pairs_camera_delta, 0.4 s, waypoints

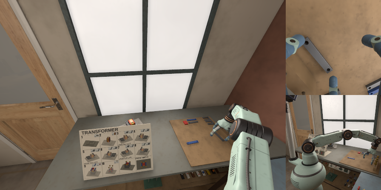R 607 319 777, -20 86 47, -69 -46 56, 107, tips 0 -62 147, 53 30 146, -54 31 146. Base. Camera 734, 0 -84 -53

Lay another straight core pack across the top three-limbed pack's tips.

position x=+0 y=+12 z=+8 rotation rx=+0.0 ry=+0.0 rz=+0.0 grip=-19 thumb thumb_x=+0 thumb_y=+11 thumb_z=+0 index index_x=-11 index_y=-6 index_z=+0 middle middle_x=+11 middle_y=-6 middle_z=+0 | base forward=+0 left=+0 turn_left=+0.0
